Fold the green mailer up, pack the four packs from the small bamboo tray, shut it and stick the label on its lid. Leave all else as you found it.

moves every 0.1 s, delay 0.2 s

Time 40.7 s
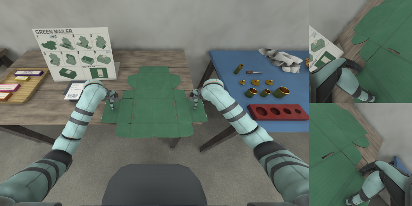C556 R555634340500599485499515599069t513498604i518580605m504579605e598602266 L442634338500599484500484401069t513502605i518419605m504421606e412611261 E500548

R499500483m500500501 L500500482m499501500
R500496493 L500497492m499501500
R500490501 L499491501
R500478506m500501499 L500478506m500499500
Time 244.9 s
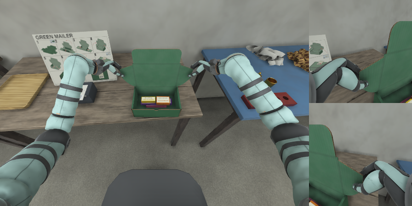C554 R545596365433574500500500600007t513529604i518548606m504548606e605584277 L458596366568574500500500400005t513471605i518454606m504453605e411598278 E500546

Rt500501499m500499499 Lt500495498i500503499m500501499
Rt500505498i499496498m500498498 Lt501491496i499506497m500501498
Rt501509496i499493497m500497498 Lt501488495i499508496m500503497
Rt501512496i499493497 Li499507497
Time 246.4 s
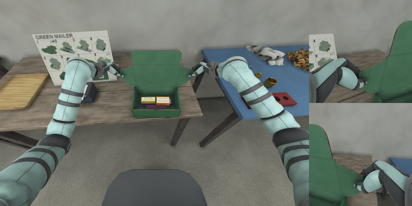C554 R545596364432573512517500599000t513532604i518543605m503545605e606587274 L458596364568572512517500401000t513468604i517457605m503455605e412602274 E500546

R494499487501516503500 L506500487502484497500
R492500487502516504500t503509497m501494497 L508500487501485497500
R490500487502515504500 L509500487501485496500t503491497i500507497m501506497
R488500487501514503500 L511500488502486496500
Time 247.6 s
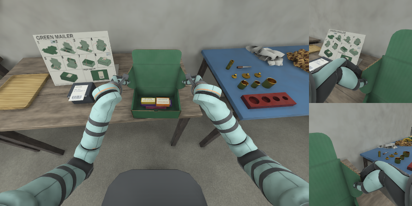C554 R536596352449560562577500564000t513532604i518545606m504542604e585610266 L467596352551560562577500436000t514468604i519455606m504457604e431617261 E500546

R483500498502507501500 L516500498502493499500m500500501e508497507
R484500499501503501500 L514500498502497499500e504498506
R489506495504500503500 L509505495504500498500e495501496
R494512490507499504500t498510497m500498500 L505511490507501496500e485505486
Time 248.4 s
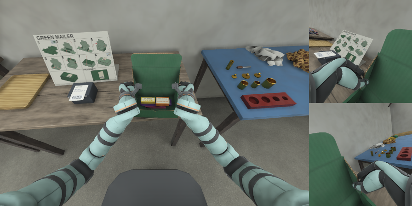C554 R529599348457545578588499548003t515531605i519548607m503545606e575616260 L474600348543545578588501452003t516469605i520453607m504456606e431618258 E500546

R501526496508498505500e505507473 L498525496509502495500e493506473
R502524495508498505500e503506475 L498524496508502495500e496505476
R500515497505498503500m501495498e501503485 L500515497504502497500e498503486
hold
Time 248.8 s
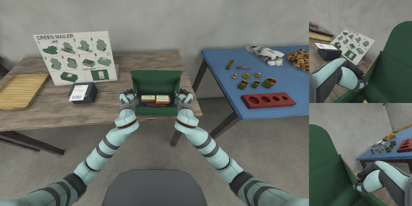C554 R530608345454530584588500548003t512531604i519547606m503546606e577620247 L473608346546529584588501452002t512469604i518454606m504455606e428622246 E500546

hold
hold
Lt502492498i499509497
Rt503508497i498490496m500495497 Lt501497499i500503499m500501499
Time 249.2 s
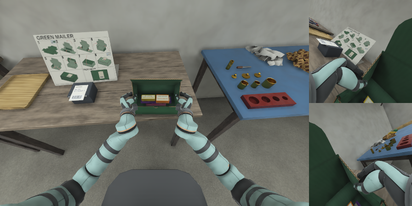C554 R531612345453524585587499549003t512531604i519546606m504546607e577621243 L472612345547524585587500451002t512469604i518454606m504455606e427622242 E500546

Rt503507498i498490497 Lt500501500i500499500m500499500
Ri498491497m500496498 Lt500501500i500499500m500498500
Rt502506498 L501501500500501500500t500502500i500498500m500497500
Lt500502500i500498500m500497500
Lt500506500i499494499m500493500
Rt502506499i500492497 Lt500511500i500487498m500488500
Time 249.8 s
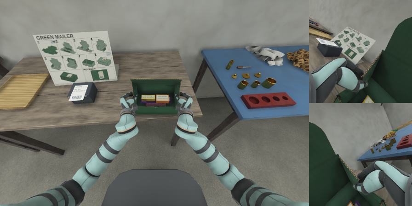C554 R531612344453524585587500549003t512530604i518546606m504545606e577621243 L473612345548524585587500451006t512471604i518451607m504453606e427622242 E500546

Lt501515500i499481497m500485500
Rm500498499 Lt501518500i499476496m500483499
Lt501516500i499483499m500485500
Lt500509500i500493501
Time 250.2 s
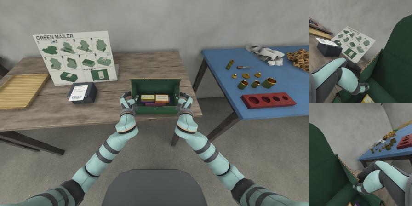C554 R530612344452524585587500549002t513530604i518545606m504545606e577621243 L473612345548524584587500450027t512481605i518440605m504442606e427622241 E500546

Li501501502m500495500
hold
hold
hold
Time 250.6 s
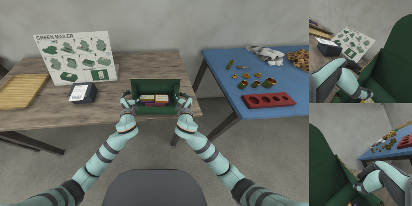C554 R530612344452524584587500549002t513530605i518545606m504545606e577621243 L473612345548524584587500450056t512495605i517425605m503427606e427622242 E500546

L499498498
L497497494
L494496490e501502488
L492495487e503503482
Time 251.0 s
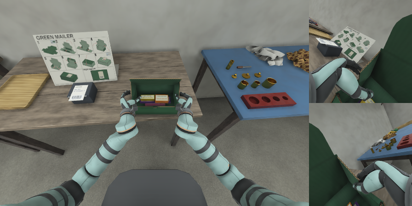C554 R530612344452524584587500549002t513530605i518545606m504545606e577621243 L473612344548524584587500450055t512495605i518427605m503427605e427622241 E500546

L490494487499501500500e498502485
L484492490497504503500e483498493
L478489494495507506500e470493501
L474486499493510507500e461488509
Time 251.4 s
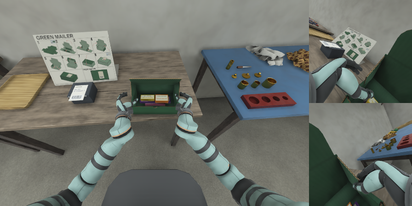C554 R530612344452524584587500549002t514530605i518545606m504545606e577621243 L468610339549526583586500449055t512495605i518427605m503427605e427623235 E500546

L474484503491511508500e457483516
L478481506491512509500
L484478507491512510500
L492473508490512510500
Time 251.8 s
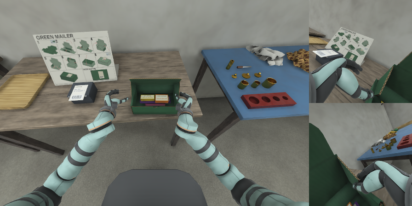C554 R530612344452524584587500549002t514530605i518545606m504545606e578621243 L458605339557541571577503436055t512495605i518427605m503427605e411618238 E500546

L499468509490512509500e480473541
L504466510490512509500e485470545
Rt499506498 L506465510490512509500e490468546
L507465510491512509500
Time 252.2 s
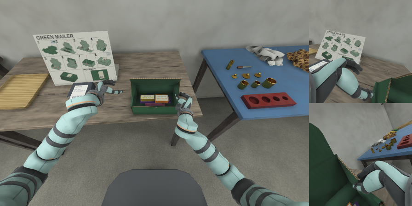C554 R530612344452525584587500549002t514530605i518545606m504545606e578621243 L455593343561559553563503423055t512495605i518427605m503427605e398607253 E500546

L507465510491513509500
L508466510490513509500e494454539
L510469509490512509500e498453536
L515475508490512509500
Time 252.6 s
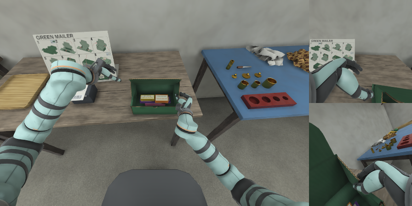C554 R530612344452525584587500549002t513530604i518545606m504545606e578621242 L458579347560574531547499412055t512495605i518427605m503427605e395592272 E500546

L521482506490512508500
L527490504491512508500
L531496502491512509500
L534499501491512509500
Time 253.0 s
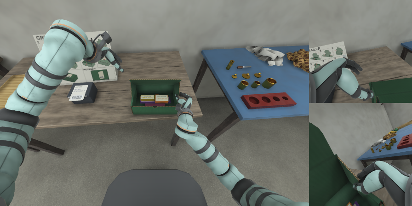C554 R530612344452525584587500549002t513530604i518545606m504545606e578621242 L466570350552585509531491405055t512495605i518427605m503427605e397574287 E500546

L535500501491512509500
L535501502491512509500e536485521
L535501502491512509500e539486519
L535502501491512509500e539485516
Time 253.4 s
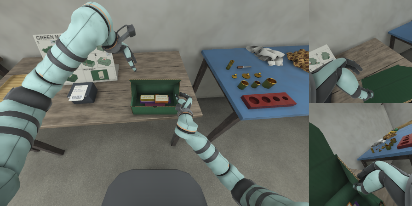C554 R530612344452525584587500549002t513530604i518545606m504545606e578621242 L480571350539591487515480403055t512495605i518427605m503427605e409564298 E500546

L535503500492511508500e540487512
L537511498495507505500
L536517496498503502500
L522511497
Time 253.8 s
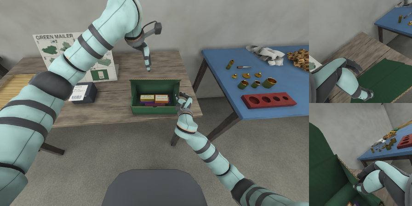C554 R530612344452525584587500549002t513530604i518545606m504545606e577621242 L496573350523592469502468405055t512495605i518427605m503427605e427557305 E500546

L506502498500501500500
L499499499
L499499499
L499499498
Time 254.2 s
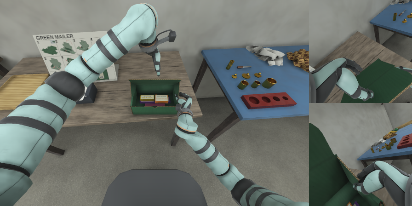C554 R530612344452525584587500549002t513530604i518545606m504545606e577621242 L504577349521592467500466406055t512495605i518427605m503427605e435558306 E500546

L497502494
L495506489
L495507487
L495507487
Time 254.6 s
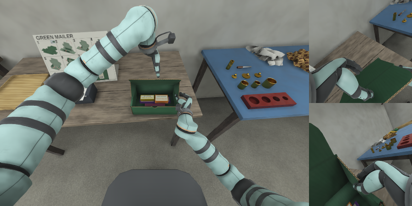C554 R530612344452525584587500550002t513530604i518545606m504545606e577621242 L503579348521592467500467406055t512495605i518427605m503427605e434559306 E500546

Rt502505499i499494498m500499500 L497509487501501500500
Ri499495498 L499512487503501500500
L499510489509500500500e494518495
L500506492515500500500
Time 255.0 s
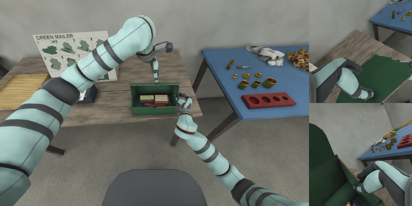C554 R530612344452525584587500550003t512529604i518544606m504544606e577621242 L502583343521593469500468405055t514495605i518427605m503427605e430562304 E500546

Rt504507498 L500504493517500500500
Rt504508498 L500504493518500500500t498497500
L500505494519500500500
Rm500499499 L500505495519500500500t497496500
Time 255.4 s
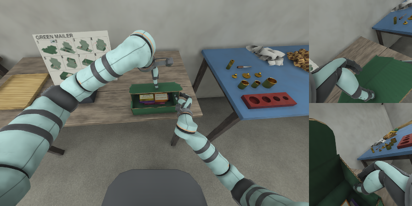C554 R530612344452525584587500550003t511529604i518544605m504544606e577621242 L501585340521597489500489401057t514497605i518427605m503427605e427568302 E500546

L500506495519500500500
L501505495520500500500
L501506495520501500500
L500507496519501500500t498502500
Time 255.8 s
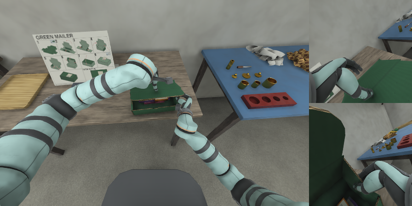C554 R530612344452525584587500550001t513530604i518544605m504544605e577621242 L501587339521596516500517401053t513492604i518427605m503427605e423575299 E500546

L500507497519500500500
L500508498518500500500t498505500
L501509501t498507500
L501510505501500500500t498508500
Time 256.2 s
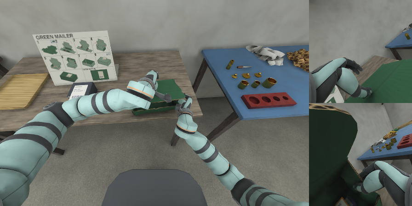C554 R530612344452525584587500550001t513530604i518544605m504544605e578621242 L501589339522588543500544410050t513489604i518427605m503427605e420581295 E500546

L500511508496500501500t499509500
L500510508494500501500t499510499
L500509508491500500500t499511499e501494503
L501509509488500500500t498511499e503492505
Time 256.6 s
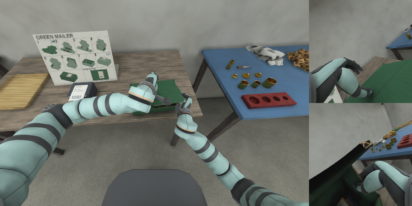C554 R530612344452525584587500550001t513530604i518544605m504544605e577621242 L501593342521588543499544410050t513490605i518427605m503427605e419582294 E500546

L500508509486500501500t498511500e504492505
L500509509486500500500e505493505
L501510509485500500500
L500509509486500500500
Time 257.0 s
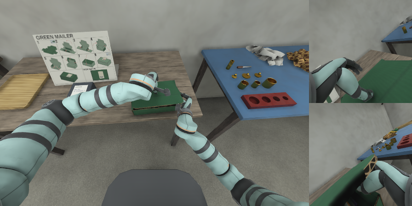C554 R530612344452525584587500549001t513530604i518544605m504544605e577621242 L501596345521594525499526403056t513495604i518427605m503427605e420579296 E500546

L500505505492500500500
Lt500502499
Lt499500500
Lt500499500
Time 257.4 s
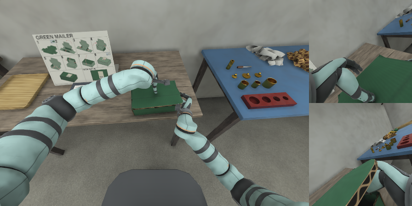C554 R530612344452525584587500549002t513530604i518544606m504545605e577621242 L501598348521597509499509400061t512500604i518427605m503427605e422576298 E500546

Rt501505499i500496499 Lt500498500
Rt500502500i500499500m500499500 Lt500497500
Rt500499500i500501500m500501500 Lt500497500
Rt500499500m500501500 Lt500497500
Rt500498499i500501499m500502499
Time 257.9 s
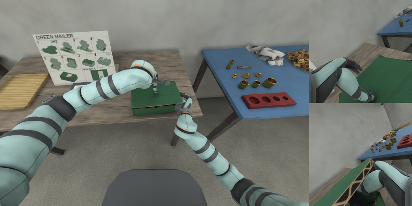C554 R530612344452525584587500549002t513530604i518545606m504545605e577621242 L501599348521597509499509400059t512498604i518427605m503427605e422576298 E500546

Rt500498500i500502500m500503500
Rt500494500i500507500m500508500 Lt500500501
Rt500491500i500511499m500511500
Rt500494500i500509499
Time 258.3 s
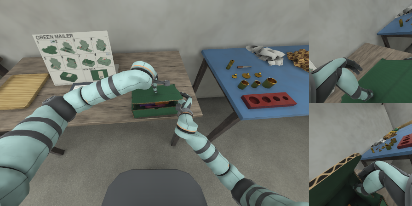C554 R530612344452525584587500550007t513528604i518547606m504547605e578621242 L501599348521597509499510400055t512494604i518427605m503427605e422576298 E500546

Rt500497500i500506500 Lt501501500
L500500499
hold
R500498498
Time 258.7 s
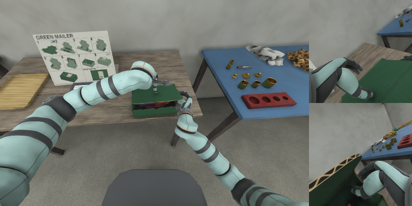C554 R530612344452525584587500550024t513521604i518558605m504558605e578621242 L501599348521597510499510400055t512494605i518427605m503427605e422576298 E500546

R503497494 Lt500502500
R505496490e500502488
R507495488e496503483
R509494487e495503481
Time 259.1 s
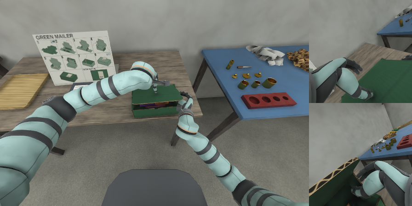C554 R531612342452525584587500550025t513520605i518558606m504558605e578621241 L501599348521597509499510400055t513494605i518427605m503427605e422577298 E500546

R513492487e499502481
R519489488t500501500e508500484
R528485488e519496487
R532483488t500503500e525493488
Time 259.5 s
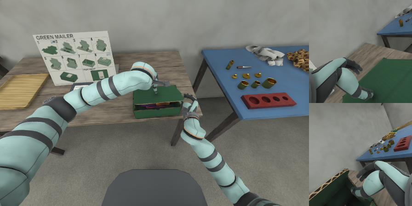C554 R536609337452525584587500550026t512519605i518558606m504558605e577622233 L502600348521597510499510400055t513495605i518427605m503427605e423577298 E500546

R521488492
Rt500503499 Lt500500499
Rt500501500
Rt500499500
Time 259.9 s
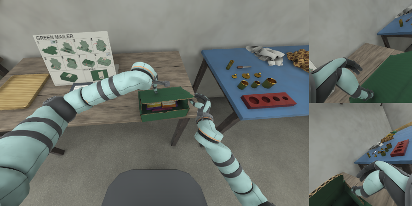C554 R546604334452525584587500550024t513521605i518558606m504558605e585620228 L501600348521597510499510401056t513495605i518427605m503427605e422577298 E500546

Rt500499500
R500498498 L500498499t500500501
R502497492499499502500t500505500i500494500m500495500
R506495482498499505500
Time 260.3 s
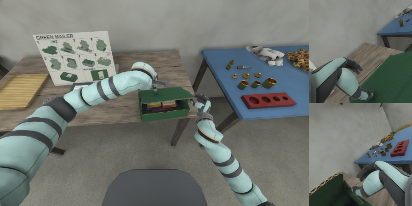C554 R546604334452525584587500550024t512521605i518558606m504558605e585620228 L501600348521597510499510401055t513495604i518427605m503427605e422577298 E500546

R506494480496498508500t500505500i500494500m500495500
R502496488494497513500t500505500i500493500m500495500e498501490
R497499495493496516500t500505500i500494500m500495500e491504496
R495500498493496516500i500493500m500495500e494502500
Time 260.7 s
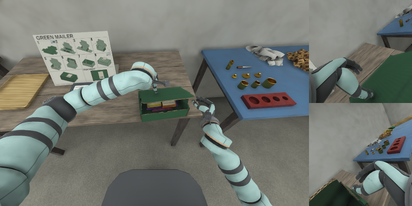C554 R548603327447524581585511552014t513526605i518552606m504553605e587619222 L501600348521597510499510401055t513494605i518427605m503427605e422577298 E500546

R495500499493496516500t500505500i500493499m500495500
R495500498492496516500t500505500m500495500
R494500497492496516500t500505500m500495500
R494500498493495516500t500504500m500497500e510497507
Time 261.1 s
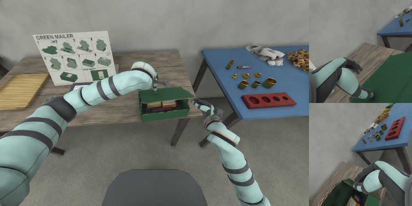C554 R546603327437518575575538554002t513531605i518544606m504547605e585620221 L502600348521597510499510401055t513494605i518427605m503427605e422577298 E500546

R494500499493495516500t501511496i499492497m500497498e514496508 Lt500501499
R494500498492496516500t503525487i498483492m500492495e509497507
R494500498492496516500t504529484i497480490m500491495e506497505
R494500498492496515500t503520490i498485493m500494497e505497504
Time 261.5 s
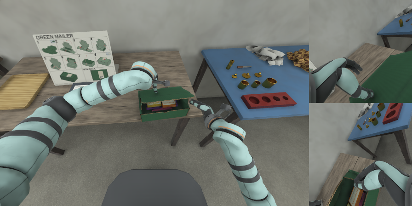C554 R543603326428509569559561553000t512536604i518542605m504543605e587619223 L501599348521597510499510400055t513494605i518427605m503427605e422577298 E500546

R494500498493496515500t503509496i499492497m501498499e506497504
R493501498493496516500t502499500i501500500m501501501
R493501498492496516500t501497501i501501501m501501501 Lt500500501
R494500498492496516500t501498500
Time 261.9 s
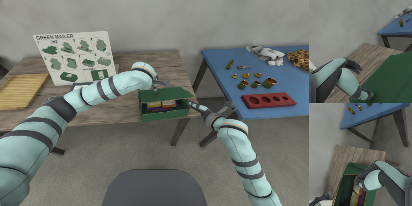C554 R540604325423499564539579547000t511540602i518540605m503542604e590618225 L502599348521597510499510401055t513494604i518427605m503427605e422577298 E500546

R493500498493495516500
R493501498493495516500
R493501498492496516500
R493501498492496516500
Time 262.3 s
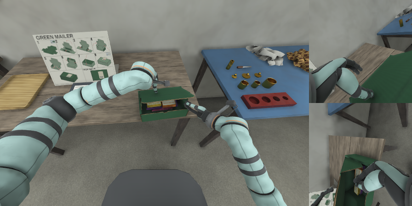C554 R537604325421487560514591539000t511537603i519540605m503543605e592617225 L501599348521597510499510400055t513494605i518427605m503427605e422577298 E500546

R493500498493496516500
R493500498493496516500i500501500
R493501497493496516500 Lt500501499
R493501497493496515500t500501499
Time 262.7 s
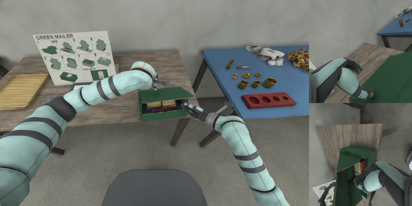C554 R534605324423474557488595528000t511537603i519540605m503543605e594616226 L501599348521597510499510400055t513494605i518427605m503427605e422577298 E500546

R493501498492495515500
R492501498492495516500t500501499i501502501m500499500 Lt500502500
R492501497493496516500
R493500497493496516500e490505500
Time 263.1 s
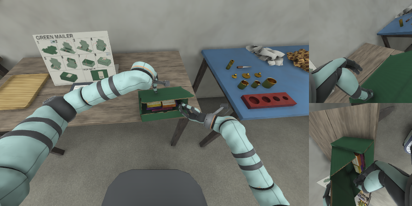C554 R531605323427462556464592514000t510536602i519539604m503543605e594616226 L501599348521597510499510401055t513494604i518427605m503427605e422577298 E500546

R493500497493496516500
R492500498492496516500
R492500498492496516500 Lt499502500
R493500498493496516500i500499500
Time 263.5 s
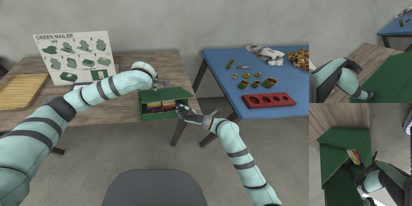C554 R528606323434451557441581502000t511536602i520541605m503542605e591618226 L501599348521597510499510401055t513494604i518427605m503427605e422577298 E500546

R493500499493496516500
R492499499493495516500t500501500i499499500
R492499500493496514500
R490498503492497512500
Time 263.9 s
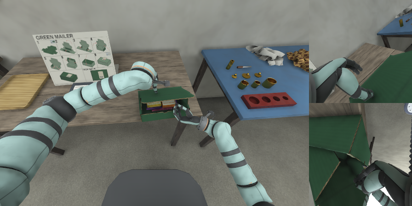C554 R525606323444442560423563489000t511536602i520541605m503542605e586619227 L501599348521597510499510401055t513494604i518427605m503427605e422577298 E500546

R488496507493498507500e491503511
R488494512494499501500e497500516
R489492514495500497500e504497520
R491493513496500496500e505496519
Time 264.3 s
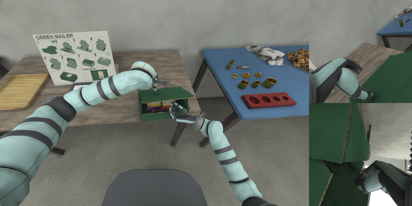C554 R521605325450441564415549479000t511536603i519541605m503542605e582621229 L502599348521597510499510401055t513494604i518427605m503427605e422577298 E500546

R495495508
R498497503499500499500
hold
hold
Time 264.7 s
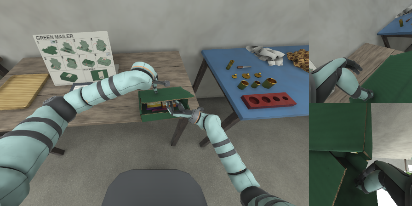C554 R518604330448446567417551477000t511536603i519541605m503542605e583620236 L502600348521597510499510400055t513495604i518427605m503427605e422577298 E500546

L504486501495498500500t500505500i500498500m500497500
R499497500 L508473504490496499500t500511500i500493500m500493500
R497492504502500501500 L510469504488496499500t500508500m500493500
R495488509504501503500 L511470501488496499500t500503500
